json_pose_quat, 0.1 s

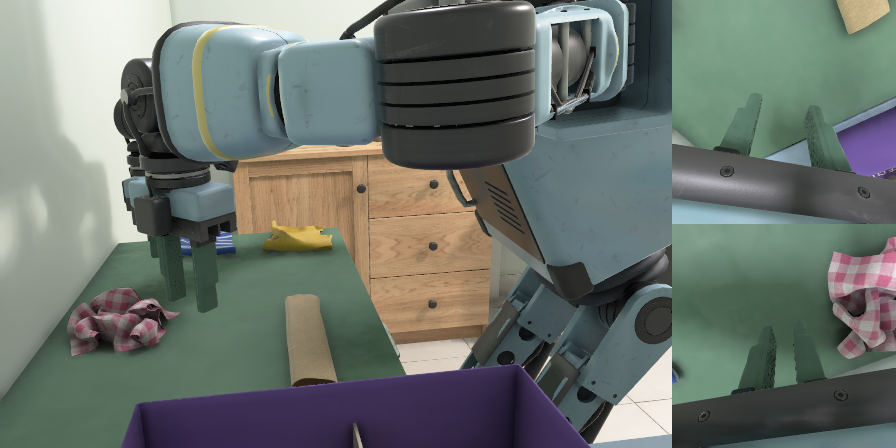R 586 -50 864, 0 4 -100, 20 98 4, 17. L 493 278 914, 1 0 -100, -72 70 -1, 41. Base. Camera 396 865 1153, -10 -95 -28, -99 11 -4
{"right": {"position": [0.586, -0.050, 0.864], "rotation": [0.001, -0.098, -0.995, -0.022], "gripper": 0.017}, "left": {"position": [0.493, 0.278, 0.914], "rotation": [0.003, -0.390, 0.921, -0.002], "gripper": 0.041}, "base": [0.000, 0.000, 0.000]}

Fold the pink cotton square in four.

{"right": {"position": [0.583, -0.040, 0.866], "rotation": [0.003, -0.163, -0.987, -0.013], "gripper": 0.021}}
